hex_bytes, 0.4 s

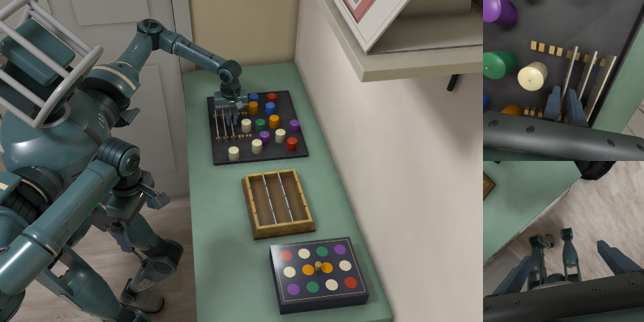R -232 772 566, 0 100 0, -30 0 -95, 110. L -48 1011 1188, 0 100 1, -99 0 -12, 13. Base. Camera 1865, -1 71 70, 100 1 0

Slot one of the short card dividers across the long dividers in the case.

8008008008008008000008007FF83A800800800FFF800800800
